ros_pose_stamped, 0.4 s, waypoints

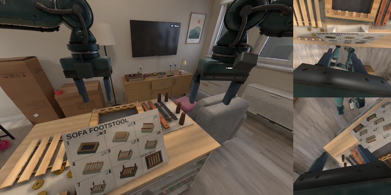R 382 -195 416, 2 0 -100, 6 100 0, 95. L 388 161 420, -3 1 -100, 19 -98 -2, 60. Base. Camera 119 1 583, 86 1 -52, 1 -100 0
right_pose: {position: {x: 0.3819, y: -0.1950, z: 0.4164}, orientation: {x: 0.029, y: 1.000, z: -0.001, w: 0.009}}
right_gripper: {position: 0.0949}
left_pose: {position: {x: 0.3885, y: 0.1614, z: 0.4201}, orientation: {x: -0.995, y: -0.096, z: 0.014, w: 0.008}}
left_gripper: {position: 0.0598}
base: {forward: 0.0000, left: 0.0000, turn_left: 0.000}

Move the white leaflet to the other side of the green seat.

right_pose: {position: {x: 0.4585, y: -0.1810, z: 0.3050}, orientation: {x: 0.155, y: 0.987, z: -0.009, w: 0.041}}
right_gripper: {position: 0.0504}
left_pose: {position: {x: 0.4078, y: 0.1581, z: 0.3957}, orientation: {x: -0.951, y: -0.298, z: 0.070, w: 0.046}}
base: {forward: 0.0000, left: -0.0001, turn_left: 0.000}
